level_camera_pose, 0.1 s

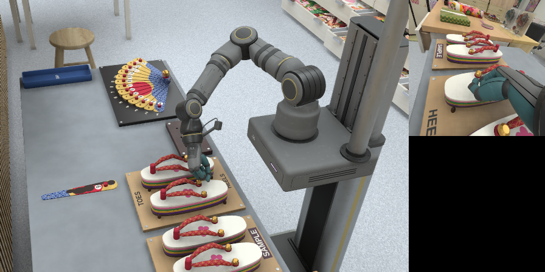R 50 936 1039, 46 88 -10, -34 7 -94, 0, tips 29 54 85, 17 35 54, 5 32 51. Base. Camera 984, 3 60 80, 100 -5 0
R513734510546588490466507406000t500500500i500500500m500500500 B500500500

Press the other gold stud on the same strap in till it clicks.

R513736510548587492467510406000t499501500m500503504
